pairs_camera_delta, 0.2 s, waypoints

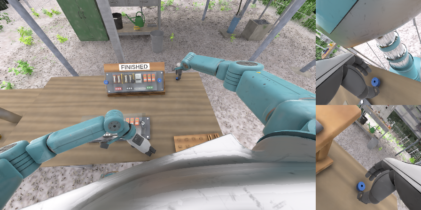R 153 -221 797, 0 55 84, -5 -84 55, 46, tips 15 16 124, 21 77 125, 4 77 125. L -70 215 511, 0 54 84, -89 -38 25, 45, tips 15 -17 124, 21 -76 125, 4 -77 125. Base. Head -18 57. Camera 587, 0 -55 -84

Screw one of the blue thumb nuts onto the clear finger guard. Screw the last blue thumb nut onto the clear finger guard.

R: position x=+0 y=+1 z=+2 grip=-2 thumb thumb_x=+0 thumb_y=+2 thumb_z=+0 index index_x=+0 index_y=-2 index_z=+0 middle middle_x=+0 middle_y=-2 middle_z=+0 | L: position x=+1 y=+1 z=+2 rotation rx=-0.3 ry=+0.0 rz=+0.0 grip=-2 thumb thumb_x=+0 thumb_y=-2 thumb_z=+0 index index_x=+0 index_y=+2 index_z=+0 middle middle_x=+0 middle_y=+2 middle_z=+0 | base forward=+0 left=+0 turn_left=+0.0
